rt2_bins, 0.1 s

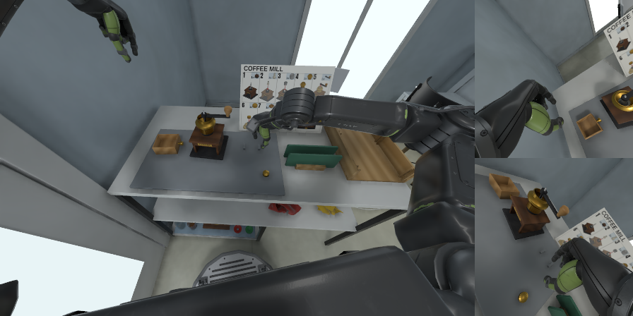R 474 -161 163, 1 -3 -100, 96 28 0, 21, tips 15 22 124, 16 72 125, 6 44 74, -10 40 66, -21 39 60. L 652 192 396, -1 0 -100, -98 18 1, 19, tips 15 -23 124, 15 -71 125, 6 -44 74, -10 -40 66, -21 -39 60. Base. Camera 98 -14 560, 61 -11 -78, -18 -98 0

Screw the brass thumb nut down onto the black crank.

0 120 122 113 130 128 134 189 128 128 128 128 128 128 128 128 128 128 128 128 128 128 128 128 128 128 128 128 128 206 128 128 128 128 128 128 128 128 128 128 128 128 128 128 128 128 128 128
